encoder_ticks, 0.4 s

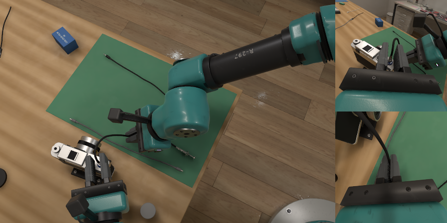R joints -3 62 67 155 -17 -9, 849 -67 46, 57 19 -80, 43 -90 10, 3. L joints 0 69 48 84 52 60, 882 30 135, 50 -86 -6, -86 -50 -1, 16. Camera 710 102 712, 12 -36 -93, -95 -32 0
2017,2756,2815,3806,1856,1945,3,2045,2830,2596,3002,2644,2734,16

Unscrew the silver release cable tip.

2018,2756,2815,3807,1856,1944,0,2046,2937,2336,2834,2866,2932,0
